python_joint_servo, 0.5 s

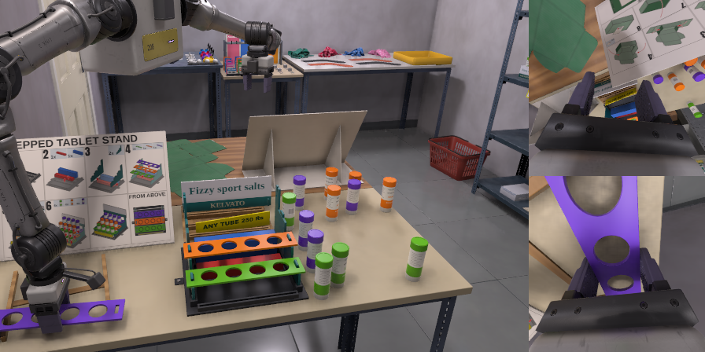R joints 25 84 -101 84 92 -14 -26, 142 -637 34, 0 0 -100, 43 -90 0, 58. L joints 58 50 -69 140 74 -103 -13, 329 188 349, 0 0 -100, 99 -13 0, 60. Torso joints 532. Base. Camera 752 -1194 695, -25 87 -42, 96 28 2
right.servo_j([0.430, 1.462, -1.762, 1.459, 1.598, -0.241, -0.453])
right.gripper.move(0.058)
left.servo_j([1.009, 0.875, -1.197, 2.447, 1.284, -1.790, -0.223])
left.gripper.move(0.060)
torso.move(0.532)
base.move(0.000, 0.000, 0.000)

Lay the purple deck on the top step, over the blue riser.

right.servo_j([0.544, 1.579, -1.641, 1.813, 1.139, -0.526, 0.033])
right.gripper.move(0.048)
